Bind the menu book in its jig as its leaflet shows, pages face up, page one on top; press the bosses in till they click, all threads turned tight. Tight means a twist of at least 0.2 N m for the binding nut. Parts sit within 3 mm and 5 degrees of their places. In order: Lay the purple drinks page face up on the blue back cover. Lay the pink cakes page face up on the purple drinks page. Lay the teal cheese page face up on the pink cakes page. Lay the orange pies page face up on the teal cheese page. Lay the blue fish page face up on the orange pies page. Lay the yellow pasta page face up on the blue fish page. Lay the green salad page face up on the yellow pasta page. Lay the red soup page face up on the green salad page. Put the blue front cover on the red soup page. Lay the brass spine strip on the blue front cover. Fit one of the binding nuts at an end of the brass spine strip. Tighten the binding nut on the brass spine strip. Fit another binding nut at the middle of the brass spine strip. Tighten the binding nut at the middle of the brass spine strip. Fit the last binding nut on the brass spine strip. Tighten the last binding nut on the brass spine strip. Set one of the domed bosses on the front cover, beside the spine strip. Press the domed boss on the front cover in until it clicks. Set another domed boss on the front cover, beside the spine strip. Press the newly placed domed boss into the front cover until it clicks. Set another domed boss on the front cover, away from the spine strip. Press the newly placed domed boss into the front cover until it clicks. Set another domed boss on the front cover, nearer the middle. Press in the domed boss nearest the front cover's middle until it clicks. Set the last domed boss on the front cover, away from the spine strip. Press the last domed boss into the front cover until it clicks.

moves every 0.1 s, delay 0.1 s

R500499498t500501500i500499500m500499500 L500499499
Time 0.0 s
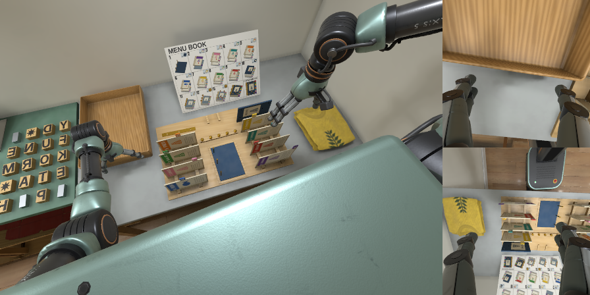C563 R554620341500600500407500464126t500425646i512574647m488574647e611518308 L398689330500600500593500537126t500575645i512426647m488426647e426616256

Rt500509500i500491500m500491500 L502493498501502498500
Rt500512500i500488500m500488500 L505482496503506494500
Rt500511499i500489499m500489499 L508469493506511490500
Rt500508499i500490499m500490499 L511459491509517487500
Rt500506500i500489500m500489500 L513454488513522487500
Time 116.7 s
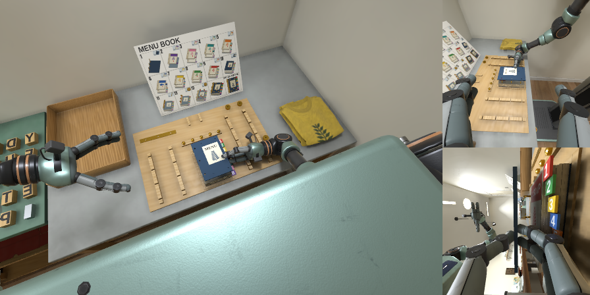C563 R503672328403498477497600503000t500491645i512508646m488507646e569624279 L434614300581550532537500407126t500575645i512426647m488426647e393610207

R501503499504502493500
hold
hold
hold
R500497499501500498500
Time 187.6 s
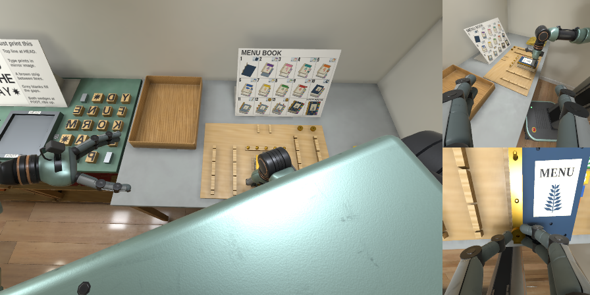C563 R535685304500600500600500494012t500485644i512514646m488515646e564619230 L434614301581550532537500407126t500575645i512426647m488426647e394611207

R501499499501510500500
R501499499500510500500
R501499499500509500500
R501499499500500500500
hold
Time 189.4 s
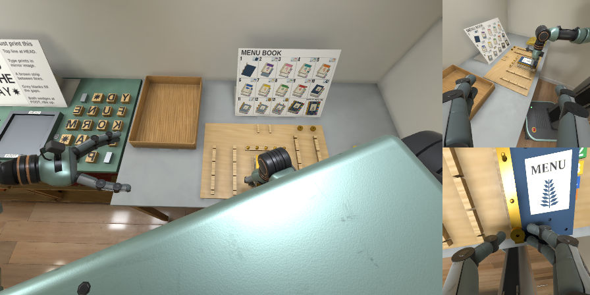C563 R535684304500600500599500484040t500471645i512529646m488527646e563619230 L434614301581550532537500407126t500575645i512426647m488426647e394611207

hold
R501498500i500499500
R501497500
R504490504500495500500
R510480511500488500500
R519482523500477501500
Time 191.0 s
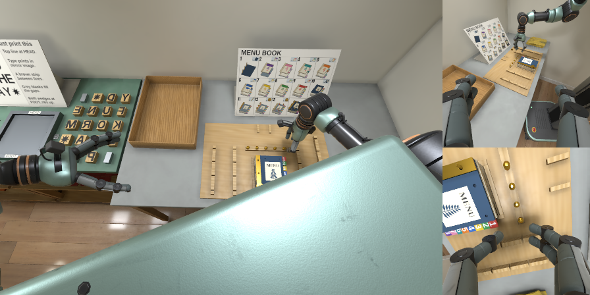C563 R572679350499600500508500600042t500470646i512529646m488528646e603606279 L434614300581550532537500407126t500575645i512426647m488426647e393610207

R530510537501459499500
R528511534501461500500
R528512534501462500500
R525513530501466499500
R519516522501473499500
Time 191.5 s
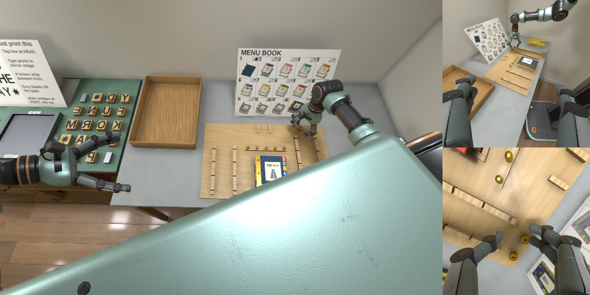C563 R588685370499600500440499580042t500470646i512529646m488528646e595607294 L434614300581550532537500407126t500575645i512426647m488426647e393610207

R511514514500483499500
R504506505500492499500
R501500500
hold
hold
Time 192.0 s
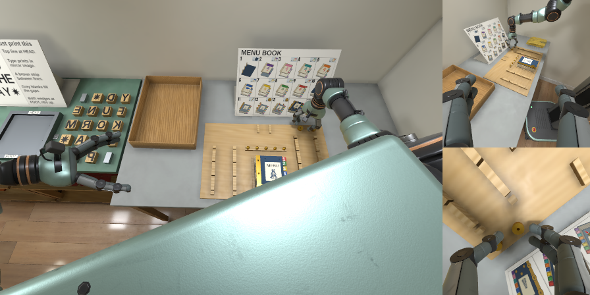C563 R593690375500600500424500565042t500470646i512529646m488528646e591607299 L434614300581550532537500407126t500575645i512426647m488426647e393610206

hold
hold
hold
hold
R499498499
R499498498
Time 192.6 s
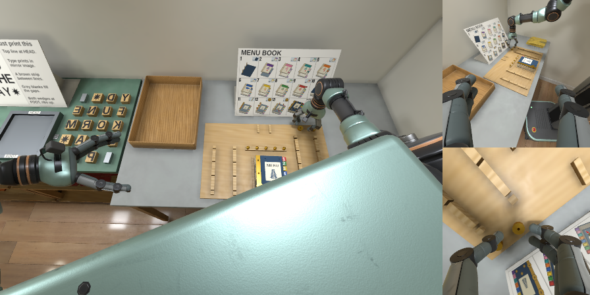C563 R593690375500600500424500565042t500470646i512529646m488528646e591607299 L434614300581550532537500407126t500575645i512426647m488426647e393610206

hold
R500499499
hold
R500500499t500504500i500496500m500497500
R499507499t500505500m500496500
R499514500t500505500i500495500
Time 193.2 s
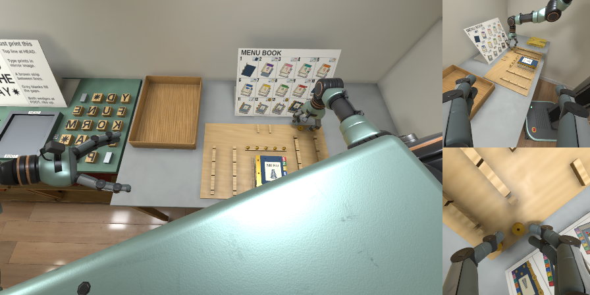C563 R592691375500600500424500565036t500473646i512526646m488526646e590607299 L434614300581550532537500407126t500575645i512426647m488426647e393610207

R499513501501500500500t500505500i500496500m500496500
R499508500t500505500i500496500m500496500
R500504499t500505500i500496500m500496500
Rt500505500i500496500m500496500
Rt500505500i500496500m500496500
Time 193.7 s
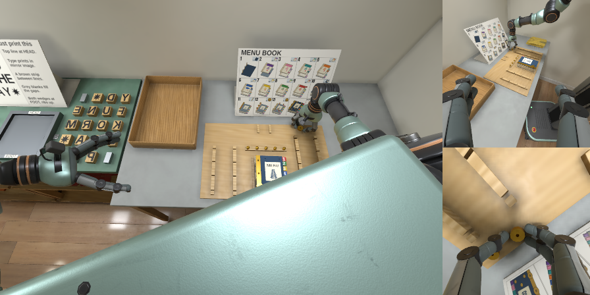C563 R592696375500600500424500565023t500481645i512520646m488521646e587608301 L434614300581550532537500407126t500575645i512426647m488426647e393610206

Rt500505500i500496500m500496500
Rt500505500i500496500m500496500
Rt500500499i500501500m500499500
Rt500508497i500495499m500496499
Rt500515493i500490496m500491496
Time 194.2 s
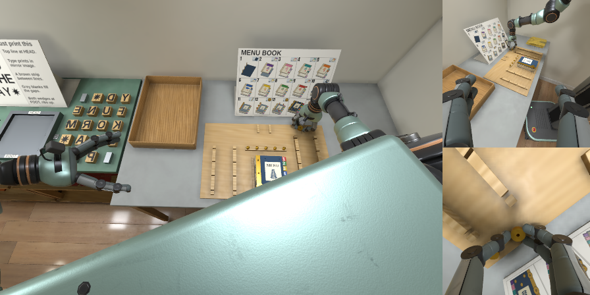C563 R592696375500600500424500565018t500483645i512519647m488518646e587608301 L434614300581550532537500407126t500575645i512426647m488426647e393610206

Rt500520491i500485494m500486495
Rt500517492i500485494
Ri500484494
hold
hold
R498483497500496500500
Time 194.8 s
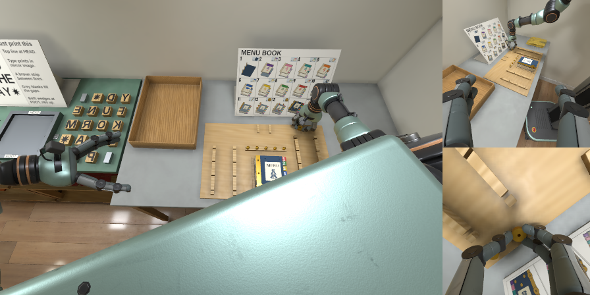C563 R592696375500600500424500565013t500486644i512518646m488515646e587608301 L434614300581550532537500407126t500575645i512426647m488426647e393610206

R494468493500490500500
R485466482499475500500
R474473471499460500500
R466482464500451500500
R462490460500449500500
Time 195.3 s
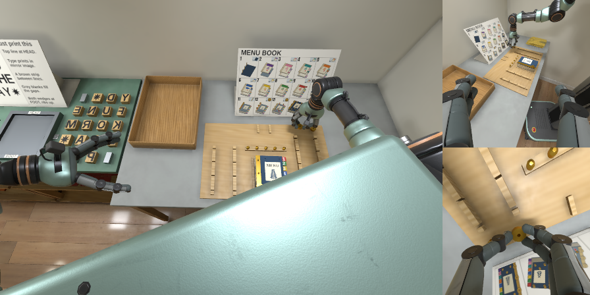C563 R584683367500600500404500527013t500486644i512517646m488516646e597608288 L434614300581550532536500407126t500575645i512426647m488426647e393610206

R459495458499448500500
R459497458499449501500
R459499457499449501500
R460498457500450500500
R459497457500450500500
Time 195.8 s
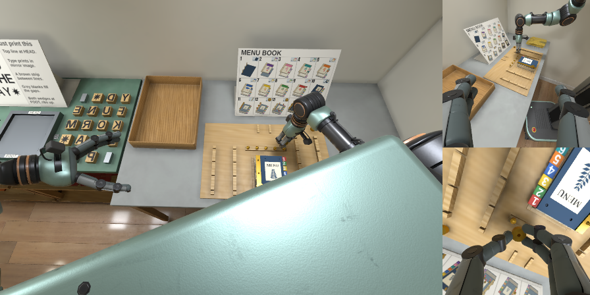C563 R562681345500600500423500436013t500486644i512517646m488516646e594614271 L434614300581550532537500407126t500575645i512426647m488426647e393610207

R459497457499449500500
R460497458499450500500
R462496461500453500500
R468497467500460500500
R475499474500469500500
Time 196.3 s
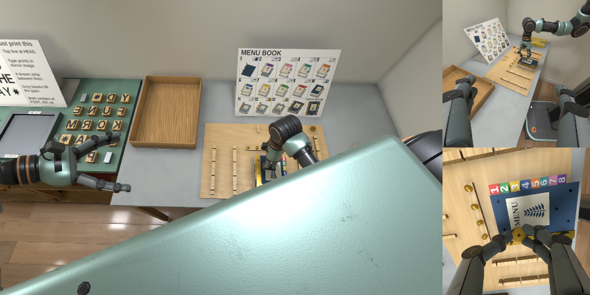C563 R540679323500600500502500400013t500486644i512517646m488516646e574623250 L434614301581550532537500407126t500575645i512426647m488426647e394611207

R487501485499482500500
R496501494
hold
hold
hold
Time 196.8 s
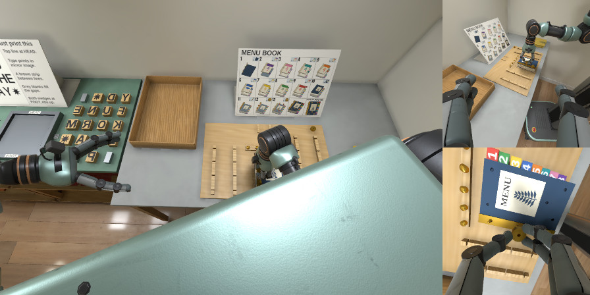C563 R535680318500600500524499403013t500486644i512517646m488516646e567624246 L434614301581550532537500407126t500575645i512426647m488426647e394611207

hold
hold
R500501500501499500500
R500503501501498500500
R501505500
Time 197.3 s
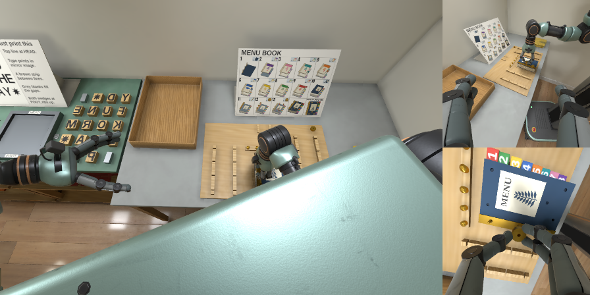C563 R535680318500600500525500403013t500486644i512517646m488516646e567624245 L434614301581550532537500407126t500575645i512426647m488426647e394611207

R501505499
R501504499
R500504499
R500504499
R501498500
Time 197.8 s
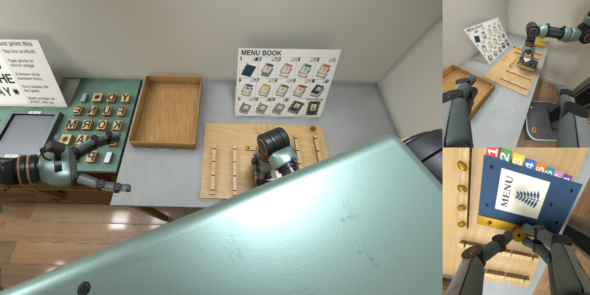C563 R535683318500600500526500403013t500486644i512517646m488516646e567624245 L434614301581550532537500407126t500575645i512426647m488426647e394611207

R501496500t500515493i500484493m500488495
hold
hold
hold
hold
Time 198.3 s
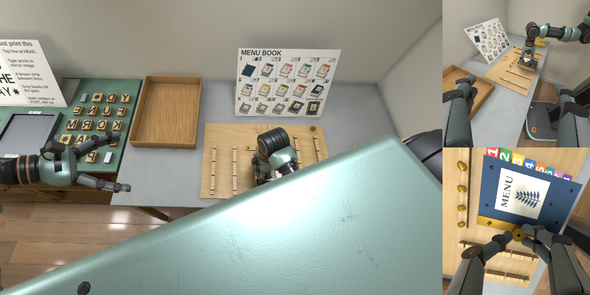C563 R535683319500600500526500403013t500486644i512517646m488515646e567624245 L434614301581550532537500407126t500575645i512426647m488426647e394611207

hold
R500500500
R500500501
R500500501
R499500500
R499501499
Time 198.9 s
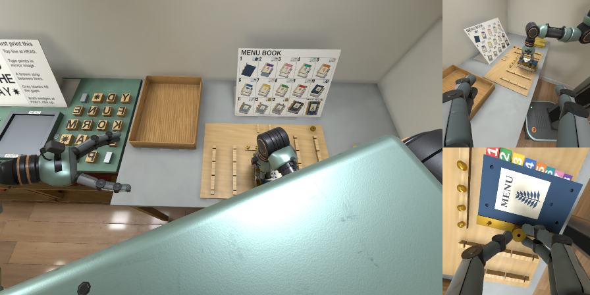C563 R535683319500600500526500403013t500486644i512517646m488515645e567624246 L434614301581550532537500407126t500575645i512426647m488426647e394611207

R500500498
hold
R501500499
R502500499
R502500499
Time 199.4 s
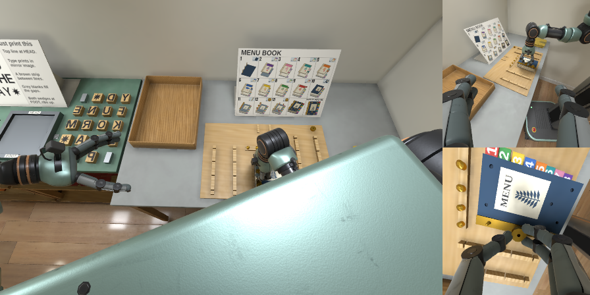C563 R535683318500600500526500403013t500486645i512517646m488515645e567624245 L434614301581550532537500407126t500575645i512426647m488426647e394611207

R502500500
R501501501
R500501501
hold
R500500500
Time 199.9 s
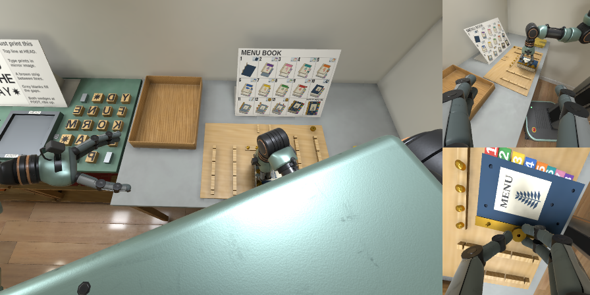C563 R536684319500600500526500403013t500486644i512517646m488516645e567624246 L434614301581550532537500407126t500575645i512426647m488426647e394611207

hold
R500499499
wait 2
R500500500500514501500
R501500500500529501500
R501499500501542500500
R501500500501551500500
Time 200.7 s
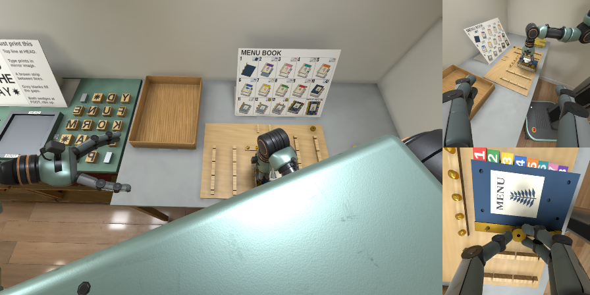C563 R536684319500600500498500400013t500486645i512517645m488515645e567624246 L434614301581550532537500407126t500575645i512426647m488426647e393611207

R501500499500556501500
R502500499500557501500
R501500499500558500500
R501499499500558500500
R501499499500557500500
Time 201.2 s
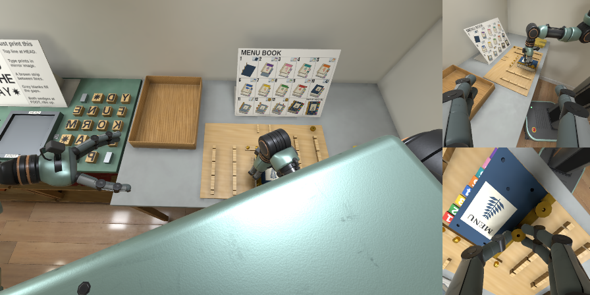C563 R536684318500600500414500450013t500485645i512516645m488515645e568623245 L434614301581550532537500407126t500575645i512426647m488426647e393611207

R501500499500557501500
R500500498500557501500
R500499498500557500500
R500499498500558500500t500516493i500486495
R499500498500558500500
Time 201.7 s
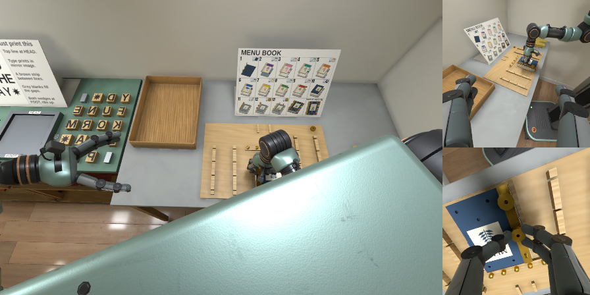C563 R537684317500600500414500550013t500485645i512516645m488515645e569623244 L434614301581550532537500407126t500575645i512426647m488426647e393611207

R499500498500559501500
R499499499500561501500
R499499499500559500500
R499500499500560500500
R498499499500559501500
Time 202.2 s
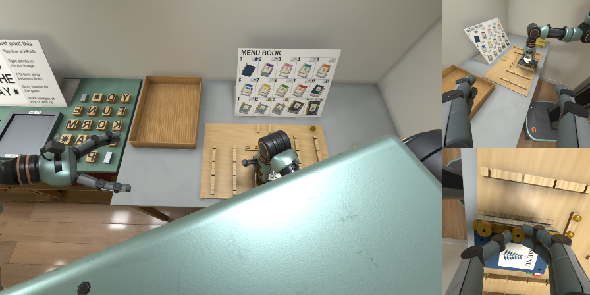C563 R536684317500600500504500600013t500485645i512515645m488515645e568623244 L434614301581550532537500407126t500575645i512426647m488426647e394611207

R498499500500560501500
R498500500500559500500
R498499500500559500500
R499499500500558501500
R499499501500558501500
